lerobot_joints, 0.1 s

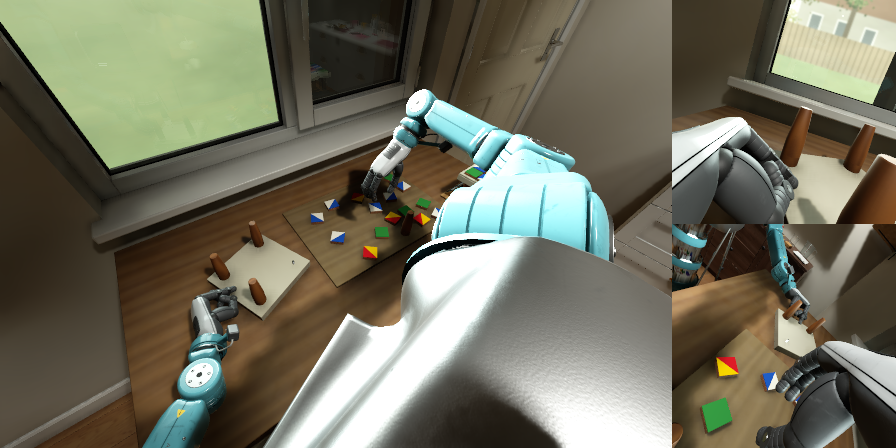R joints -20 69 34 68 107 -92 -96, 296 -599 923, 2 -1 -100, 45 90 0, 42, tips 15 18 124, 21 75 125, 4 76 125. L joints 38 -5 -75 56 -61 -21 163, 484 -205 811, 17 -87 -46, -98 -11 -16, 0, tips 21 -44 80, 17 -50 125, 6 -43 74. Torso joints 327. Base. Head -57 47. Camera 102 -67 1383, 37 -58 -73, -84 -54 0
{"right_j1.pos": -20.2, "right_j2.pos": 69.1, "right_j3.pos": 34.4, "right_j4.pos": 68.5, "right_j5.pos": 107.4, "right_j6.pos": -91.6, "right_j7.pos": -95.8, "right_grip.pos": 44, "right_thumb_x.pos": 15.2, "right_thumb_y.pos": 18.0, "right_thumb_z.pos": 124.1, "right_index_x.pos": 20.8, "right_index_y.pos": 75.1, "right_index_z.pos": 125.3, "right_middle_x.pos": 4.2, "right_middle_y.pos": 75.6, "right_middle_z.pos": 125.4, "left_j1.pos": 37.7, "left_j2.pos": -5.4, "left_j3.pos": -74.9, "left_j4.pos": 56.2, "left_j5.pos": -61.1, "left_j6.pos": -21.1, "left_j7.pos": 163.0, "left_grip.pos": 0, "left_thumb_x.pos": 20.9, "left_thumb_y.pos": -44.2, "left_thumb_z.pos": 80.4, "left_index_x.pos": 16.9, "left_index_y.pos": -49.6, "left_index_z.pos": 125.0, "left_middle_x.pos": 6.2, "left_middle_y.pos": -43.3, "left_middle_z.pos": 74.2, "t1.pos": 326.9, "forward.pos": 0.0, "left.pos": 0.0, "turn_left.pos": 0.0, "pan.pos": -57.5, "tilt.pos": 46.6}

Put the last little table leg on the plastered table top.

{"right_j1.pos": -24.5, "right_j2.pos": 69.9, "right_j3.pos": 36.0, "right_j4.pos": 60.7, "right_j5.pos": 106.7, "right_j6.pos": -99.9, "right_j7.pos": -113.3, "right_grip.pos": 44, "right_thumb_x.pos": 15.0, "right_thumb_y.pos": 17.8, "right_thumb_z.pos": 124.5, "right_index_x.pos": 21.5, "right_index_y.pos": 75.8, "right_index_z.pos": 125.4, "right_middle_x.pos": 4.3, "right_middle_y.pos": 76.0, "right_middle_z.pos": 125.6, "left_j1.pos": 37.6, "left_j2.pos": -5.5, "left_j3.pos": -75.0, "left_j4.pos": 54.7, "left_j5.pos": -61.0, "left_j6.pos": -21.0, "left_j7.pos": 163.1, "left_grip.pos": 0, "left_thumb_x.pos": 21.5, "left_thumb_y.pos": -44.7, "left_thumb_z.pos": 80.7, "left_index_x.pos": 12.9, "left_index_y.pos": -60.6, "left_index_z.pos": 127.0, "left_middle_x.pos": 6.2, "left_middle_y.pos": -43.3, "left_middle_z.pos": 74.2, "t1.pos": 326.2, "forward.pos": -0.1, "left.pos": -0.1, "turn_left.pos": 0.0, "pan.pos": -57.5, "tilt.pos": 46.6}
